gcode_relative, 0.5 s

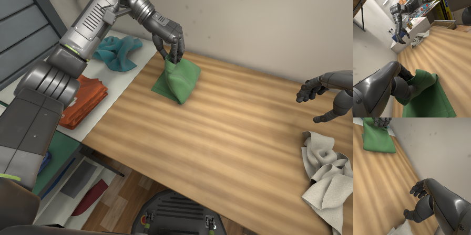R 392 -310 931, 0 0 -100, 96 26 0, 48, tips 15 15 124, 21 78 125, 4 78 125, -13 79 121, -27 81 109. L 550 57 926, -6 -18 -98, 31 93 -19, 0, tips 15 -36 124, 22 -51 126, 4 -50 127, -13 -47 121, -28 -49 109. Base. Head 5 50. Camera 144 5 1255, 51 6 -86, 8 -100 -1

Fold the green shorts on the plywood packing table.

T1 G91 G1 X0.0 Y0.0 Z0.0 A0.0 B0.0 C0.0 S48.2
T2 G91 G1 X10.3 Y31.8 Z-27.7 A-5.0 B1.7 C-0.2 S0.0
